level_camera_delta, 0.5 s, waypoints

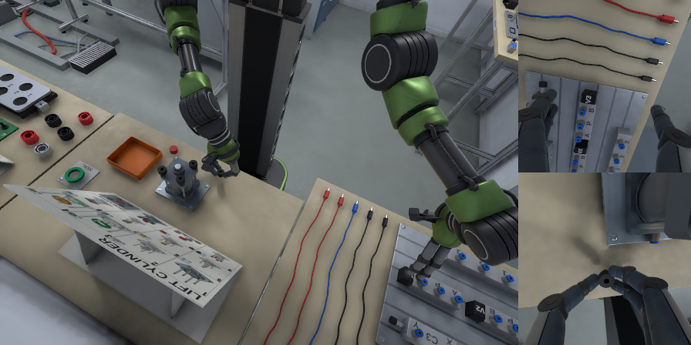R -42 691 467, -6 100 4, -89 -7 45, 12, tips 0 -15 145, 12 14 146, -12 15 147. L 435 586 224, 0 100 0, 36 0 93, 126, tips 0 75 145, 12 -74 147, -12 -74 147. Base. Camera 726, 9 82 56, 99 -10 0

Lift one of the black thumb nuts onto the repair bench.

R501512498499501499488t500510496i500492497m500490497 L500500500 B500500500
